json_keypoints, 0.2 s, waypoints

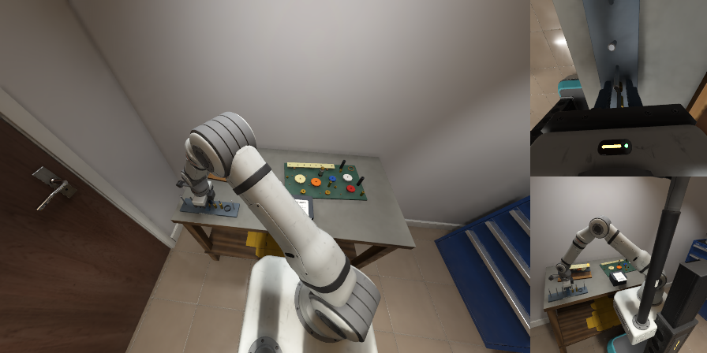R 375 474 26, 0 0 -100, 100 2 0, 26. Base. Head 8 51. Camera -1 161 745, 63 8 -77, 13 -99 0
{"arm": {"points": [375.7, 473.6, 145.5, 352.7, 473.3, 25.5, 398.2, 474.3, 25.5]}, "base": [0.0, 0.0, 0.000], "head": [0.133, 0.885]}

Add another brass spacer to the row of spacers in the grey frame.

{"arm": {"points": [375.6, 473.4, 146.3, 352.2, 473.2, 26.3, 398.6, 474.2, 26.2]}, "head": [0.131, 0.885]}
